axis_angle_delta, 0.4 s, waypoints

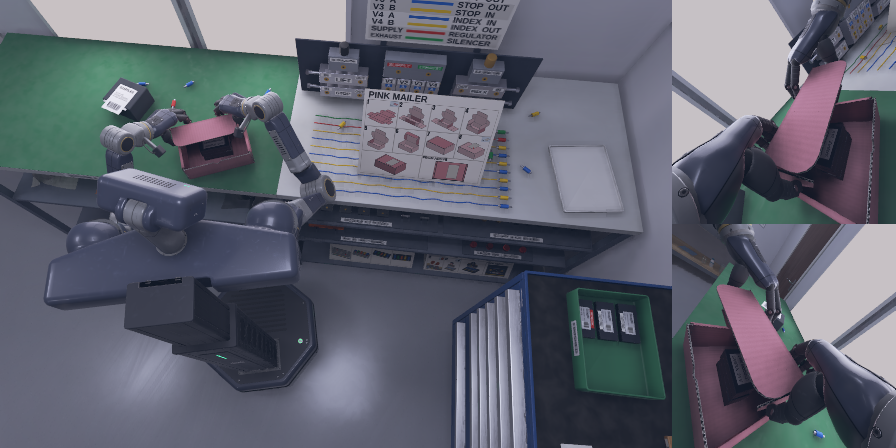R 549 -72 1003, 18 24 -96, 58 76 30, 62, tips 15 9 125, 21 86 125, 4 85 125, -12 85 122, -27 87 109. L 526 87 1001, 24 -18 -96, -76 58 -30, 61, tips 15 -8 125, 21 -84 125, 4 -84 125, -12 -82 122, -28 -83 109. Base. Camera -324 -330 2140, 38 -3 -92, -12 -99 -1

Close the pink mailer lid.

right position: -1.5 -0.4 -2.4; rotation: 0.78 -0.62 0.00 6.6; gripper: 3.7; thumb: 0.1 1.0 -0.1; index: 0.0 -0.8 0.0; middle: 0.0 -0.4 0.0; ring: 0.0 -0.7 0.0; little: 0.0 -0.7 0.0
left position: -1.5 0.1 -2.4; rotation: -0.64 -0.77 0.01 6.5; gripper: 3.5; thumb: 0.0 -1.0 0.0; index: 0.0 0.9 0.0; middle: 0.0 0.7 -0.1; ring: 0.0 0.8 0.0; little: 0.0 0.7 0.0
base: 0.0 0.0 0.0
